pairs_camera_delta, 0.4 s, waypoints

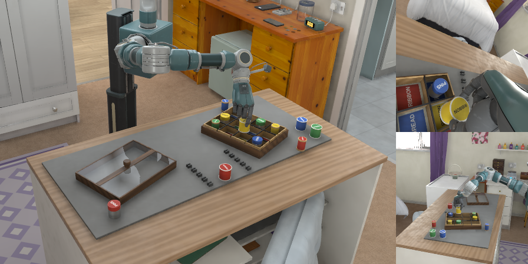R 176 -45 1730, -4 85 52, 11 52 -85, 23, tips 15 21 124, 16 73 125, 7 45 63, -10 42 56, -22 41 51. Base. Camera 1913, 4 -85 -52

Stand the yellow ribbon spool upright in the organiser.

position x=-2 y=+5 z=-1 rotation rx=-0.1 ry=+0.0 rz=+0.1 grip=-15 thumb thumb_x=+1 thumb_y=+16 thumb_z=-3 index index_x=+1 index_y=-17 index_z=-4 middle middle_x=+0 middle_y=+0 middle_z=+0 ring ring_x=+0 ring_y=-1 ring_z=+0 little little_x=+1 little_y=-1 little_z=+0 | base forward=+0 left=+0 turn_left=+0.0
